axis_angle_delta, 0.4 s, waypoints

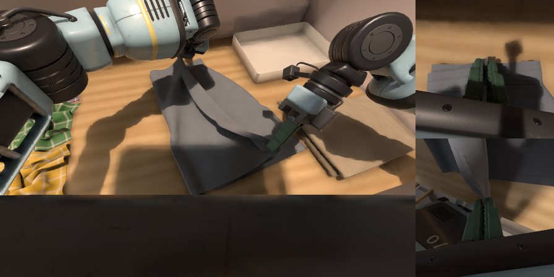R 351 -145 904, -43 44 -79, 33 -74 -58, 3. L 717 94 873, 53 39 -75, 22 -92 -32, 7. Base. Head 0 62. Camera 203 0 1213, 47 0 -88, 0 -100 0

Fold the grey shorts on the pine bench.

right position: 2.1 -5.0 -3.6; rotation: -0.68 -0.72 -0.15 0.6; gripper: 0.1
left position: 1.3 -3.1 -2.1; rotation: -0.95 -0.21 -0.23 1.4; gripper: 0.4
base: 0.0 0.0 0.0
